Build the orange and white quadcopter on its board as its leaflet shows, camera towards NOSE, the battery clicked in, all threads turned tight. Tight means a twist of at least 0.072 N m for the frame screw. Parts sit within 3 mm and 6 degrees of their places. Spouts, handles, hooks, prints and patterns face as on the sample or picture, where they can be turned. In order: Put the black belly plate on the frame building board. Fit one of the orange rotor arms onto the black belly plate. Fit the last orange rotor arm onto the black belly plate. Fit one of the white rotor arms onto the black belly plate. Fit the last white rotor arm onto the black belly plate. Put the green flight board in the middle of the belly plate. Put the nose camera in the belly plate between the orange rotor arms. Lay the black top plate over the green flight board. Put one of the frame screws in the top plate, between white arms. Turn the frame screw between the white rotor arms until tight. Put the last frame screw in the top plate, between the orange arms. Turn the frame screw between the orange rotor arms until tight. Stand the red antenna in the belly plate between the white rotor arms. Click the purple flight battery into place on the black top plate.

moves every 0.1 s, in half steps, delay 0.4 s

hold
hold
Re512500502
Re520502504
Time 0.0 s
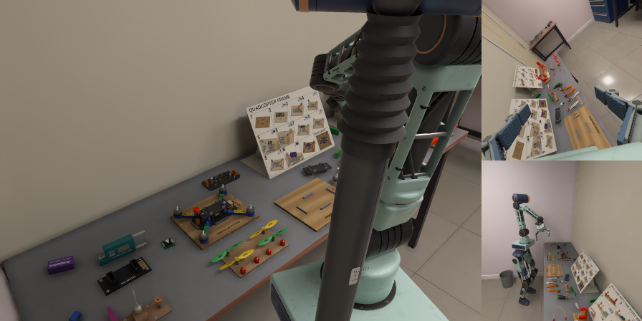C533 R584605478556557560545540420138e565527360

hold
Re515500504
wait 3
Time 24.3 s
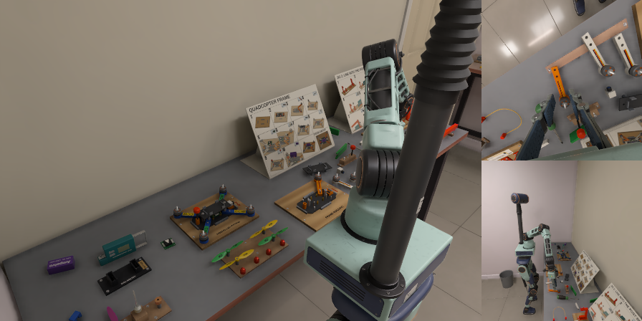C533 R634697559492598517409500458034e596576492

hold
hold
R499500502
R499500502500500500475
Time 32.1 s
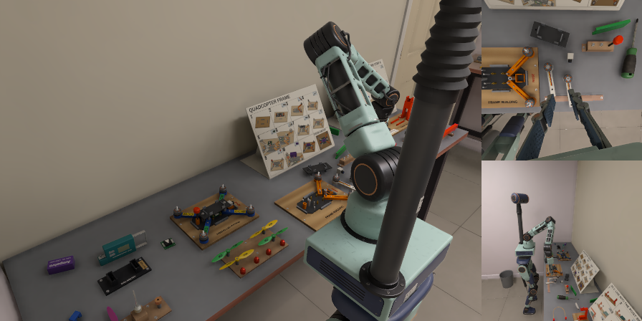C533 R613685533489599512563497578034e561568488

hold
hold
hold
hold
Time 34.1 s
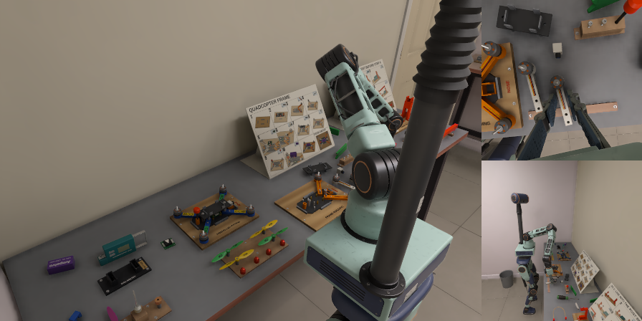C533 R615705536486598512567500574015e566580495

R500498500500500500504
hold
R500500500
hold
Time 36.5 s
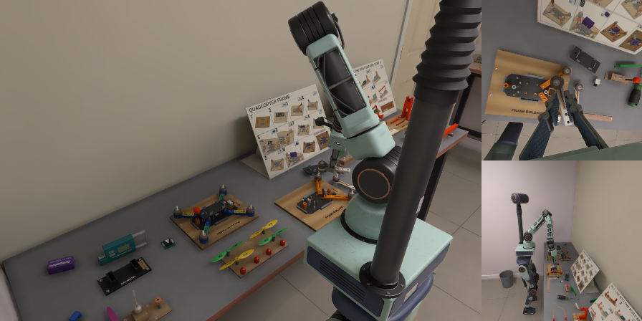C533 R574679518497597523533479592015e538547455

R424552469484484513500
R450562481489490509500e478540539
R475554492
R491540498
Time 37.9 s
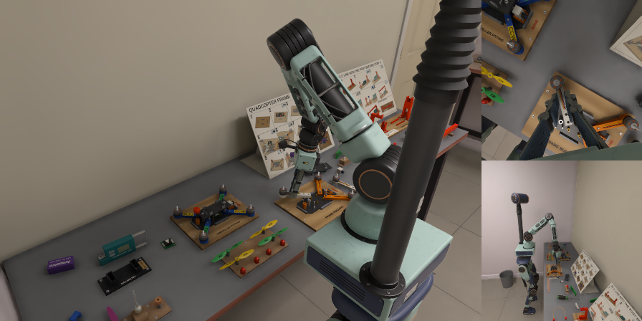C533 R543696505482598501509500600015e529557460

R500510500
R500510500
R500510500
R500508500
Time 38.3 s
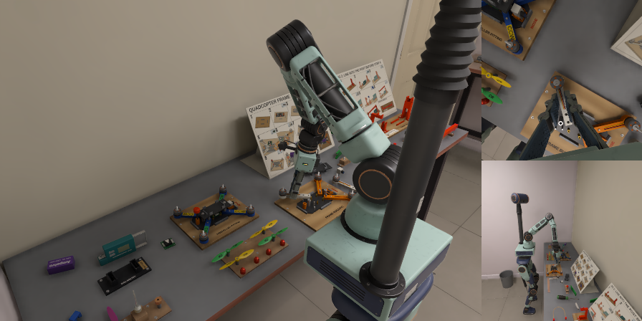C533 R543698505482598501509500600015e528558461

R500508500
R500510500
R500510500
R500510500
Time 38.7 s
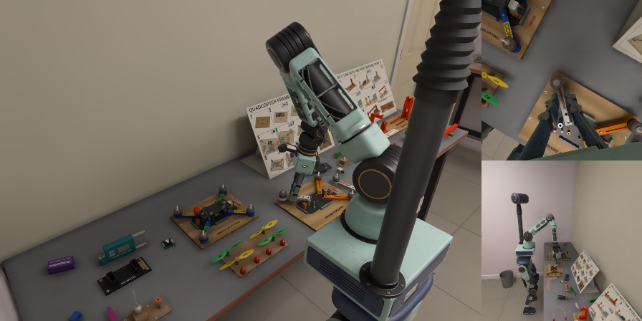C533 R543700505482598501509500600015e528559463

hold
R500502500
hold
hold
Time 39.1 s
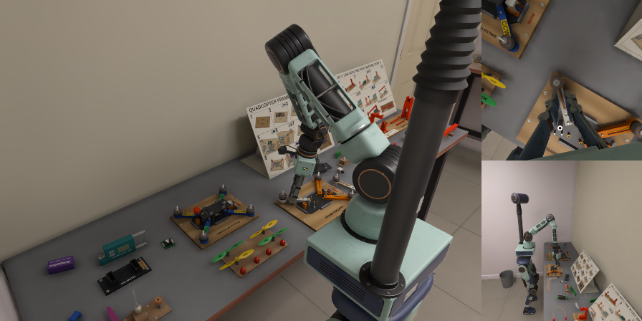C533 R543702505482598501509500600015e528561464

R500500500500498500510
hold
hold
hold
R500492500
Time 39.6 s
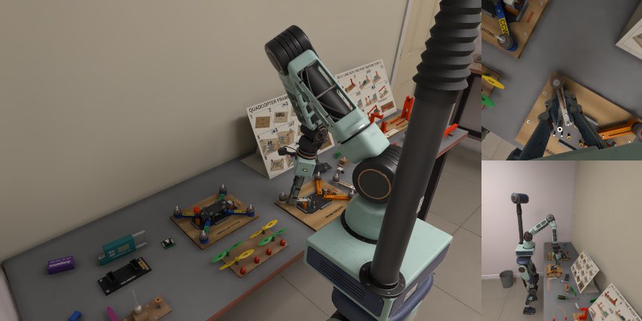C533 R543703505482598501508500600015e528561464

R500476500
R504452501502502501509
R512428505504506498500
R534418516507512495500e513450445
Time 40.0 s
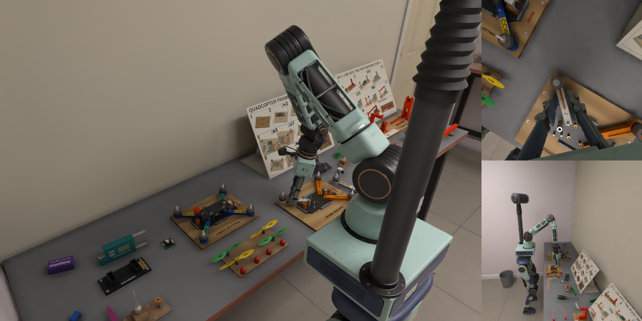C533 R543702505482598501508500600025e528560464

R564424530511524491500
R587442542513534490500
R602464550512538492500
R611482552508540496500
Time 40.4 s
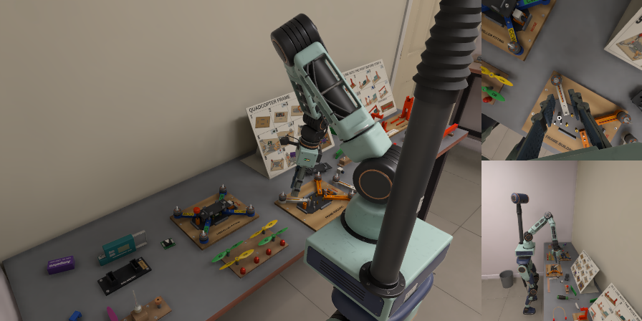C533 R547688507483598506513497599034e531551455

R611496552506540500500
R608508552502538504500e527536573
R605520550495536509500
R595536546490530512500
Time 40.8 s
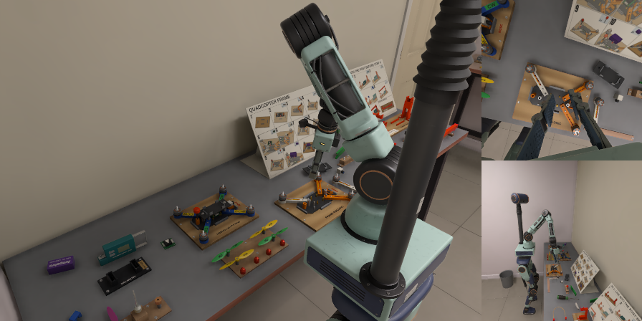C533 R568679518491598517539488591034e537548456

R575552535488520514500
R550556521492512509500
R521548510496506505500
R503530503
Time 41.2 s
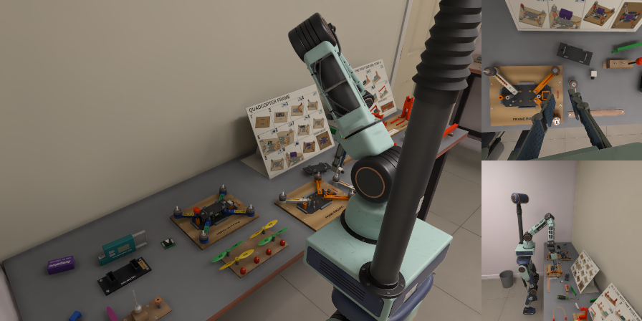C533 R591683529489598516563494578034e546559475

hold
hold
hold
hold
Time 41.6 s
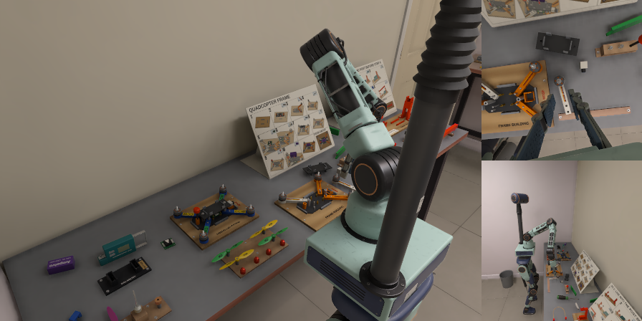C533 R597694532485598512567502574034e553568486

R500518500
R500534500e500526516
R500542503
R499542502
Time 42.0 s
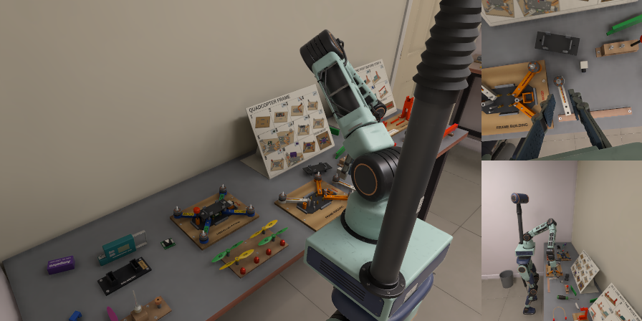C533 R597694532485598512567501574034e553568486

R500534500
R501522498
R500510500
R500502500
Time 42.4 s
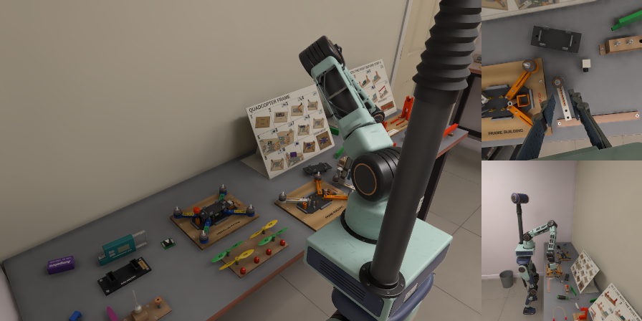C533 R597702533485598512567501574034e553574489

hold
R500500500500500500475
R500500500
hold
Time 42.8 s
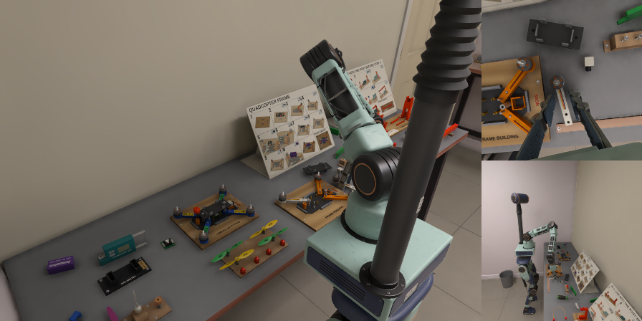C533 R597705533485598512567501574034e554576490

hold
hold
hold
hold
R500500500500500500504
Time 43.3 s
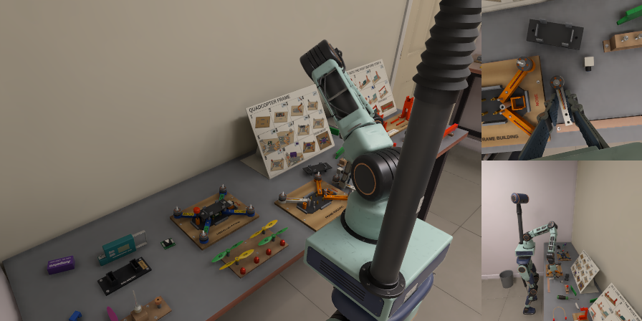C533 R597705533485598512567501574015e554576490

hold
hold
hold
hold
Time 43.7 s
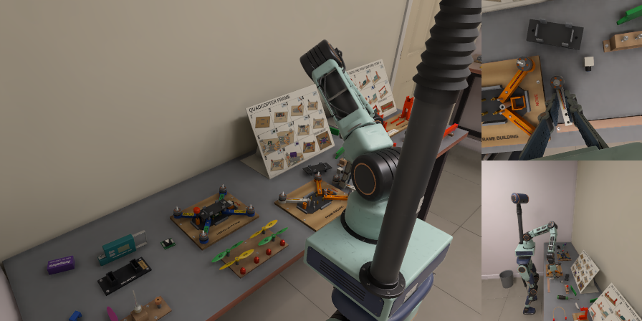C533 R597705533485598512567501574015e554576490

R500484500
R498466499501498498500
R495440493504490495500
R490424487506478490500
R481422476507460485500e462436439
R473434467508446481500
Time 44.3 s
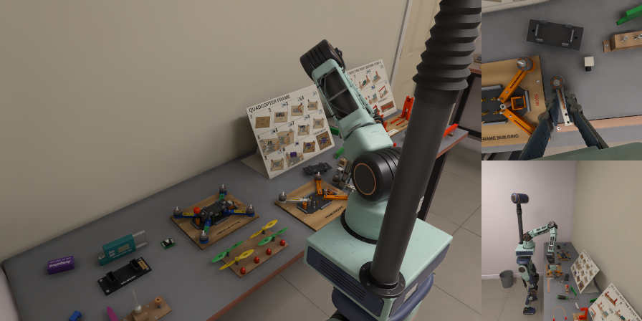C533 R597703533486598512567501574015e553573489

R467452462506438481500
R466466460503436481500
R464478459500436484500
R462484455498436487500
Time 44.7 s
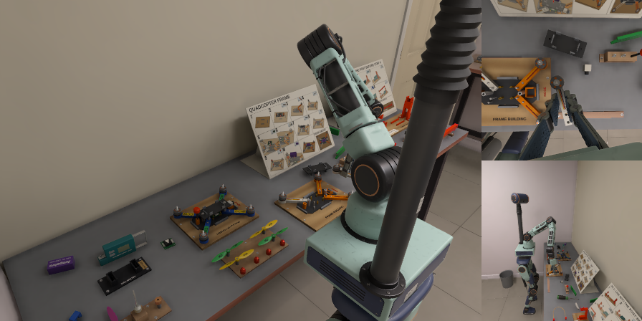C533 R595687529491598516549490587015e547559476

R462490455495438490500
R462494455491436492500e496478468
R461496454490436494500e495482472
R461500454491436495500e499482470
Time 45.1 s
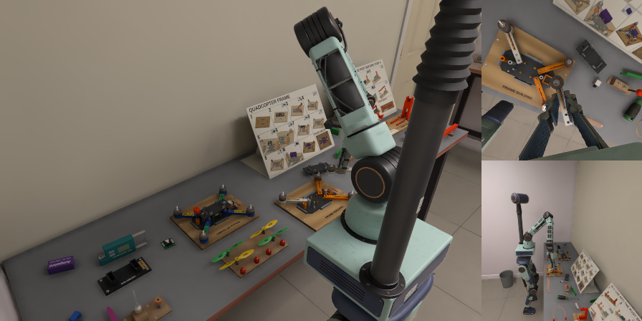C533 R587680519497599516500484599015e545548463

R461502454490436497500
R462504452488436498500
R462506455487438500500
R462510455484438500500
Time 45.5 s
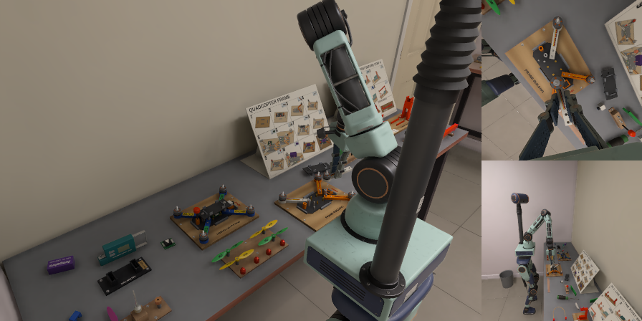C533 R579679509497599510452490587015e545543455

R459518452483436501500
R458528451483438504500
R462546452483448504500
R470560461483464504500
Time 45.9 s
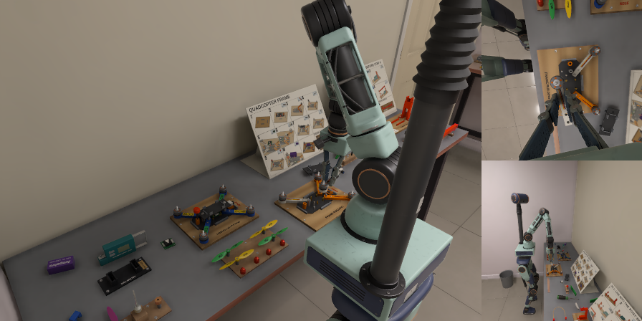C533 R570680498496600500416497555015e545541451

R481558479489480504500e478540547
R494542492
R500520497
R500506500
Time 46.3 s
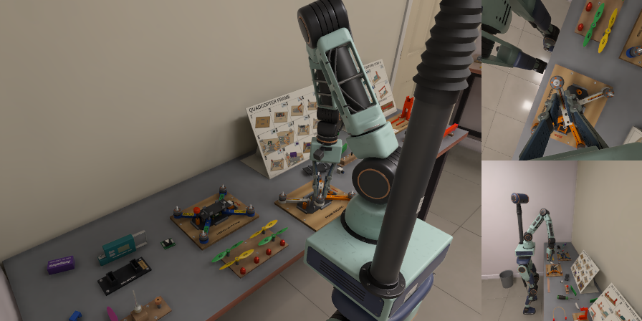C533 R562688487498599486401500515015e542546457

R500500500500500500500
hold
hold
R500502500
